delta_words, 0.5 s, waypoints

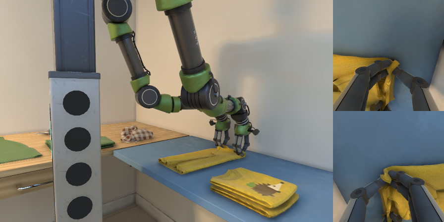R 361 314 1000, -4 100 -3, -82 -5 -57, 0, tips 0 -8 145, 12 7 146, -12 6 147. L 294 314 1107, -3 100 -2, 82 3 57, 0, tips 0 10 144, 12 -3 146, -12 -5 146. Base. Camera 1133, 0 12 99, 100 -2 0

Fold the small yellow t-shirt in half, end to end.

R left 5 up 8 near 4 tipaway 1 tipright 1t500526484i500480490m500479489 L left 4 up 9 near 4 tipaway 1 tipright 1t500476486i500518490m500519490 B500500500
